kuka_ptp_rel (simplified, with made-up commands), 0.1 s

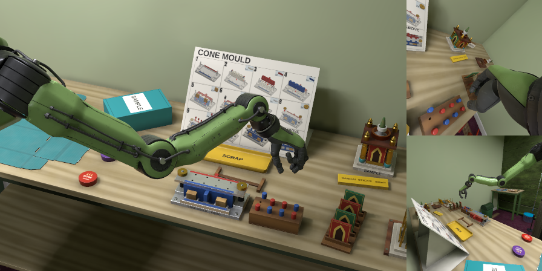R joints 39 28 62 -72 20, 627 -484 181, -10 -14 -98, 81 -59 0, 20, tips 15 29 125, 23 64 126, 6 65 125, -10 40 66. Torso joints 809. Base. Camera -489 -1147 1180, 62 53 -57, 66 -75 1

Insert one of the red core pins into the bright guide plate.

PTP_REL {A1 0.19, A2 0.04, A3 0.10, A4 -0.29, A5 -0.11}
GRIP(19.9)
SET_torso({t1 -10.9})
